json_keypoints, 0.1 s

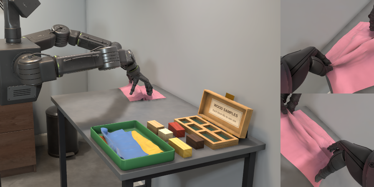R 654 3 832, -10 1 -99, 99 -9 -11, 81, tips 12 -8 104, 17 87 105, 3 88 105, -11 88 102, -23 84 88. L 703 176 845, 2 0 -100, -99 11 -2, 0, tips 15 -32 104, 18 -42 106, 4 -44 103, -11 -38 102, -23 -40 92. Base. Camera -279 -1697 1412, 46 84 -29, 88 -48 2
{"right": {"points": [666.8, 1.6, 951.6, 604.5, 6.9, 837.5, 704.1, -1.7, 827.0], "thumb": [12.4, -8.4, 103.9], "index": [17.4, 87.5, 104.7], "middle": [3.1, 87.6, 105.0], "ring": [-10.9, 88.0, 101.7], "little": [-23.2, 84.0, 87.9]}, "left": {"points": [701.2, 176.4, 965.3, 693.4, 177.4, 845.2, 713.3, 175.2, 845.5], "thumb": [14.6, -31.5, 103.8], "index": [18.2, -42.5, 105.6], "middle": [4.3, -44.0, 103.0], "ring": [-10.6, -38.3, 102.3], "little": [-22.8, -39.9, 91.9]}, "base": [0.0, 0.0, 0.000]}

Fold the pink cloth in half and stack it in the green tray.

{"right": {"points": [666.2, 0.5, 943.3, 604.0, 6.3, 829.2, 703.7, -2.3, 818.7], "thumb": [12.5, -8.5, 104.2], "index": [17.3, 87.7, 105.2], "middle": [3.2, 87.7, 104.9], "ring": [-10.8, 88.0, 101.7], "little": [-23.8, 86.9, 86.1]}, "left": {"points": [701.1, 176.3, 965.2, 693.2, 177.3, 845.0, 713.4, 175.1, 845.4], "thumb": [17.5, -64.7, 84.8], "index": [14.6, -19.4, 93.3], "middle": [3.4, -40.8, 101.4], "ring": [-10.3, -38.5, 102.2], "little": [-23.5, -40.5, 91.9]}}
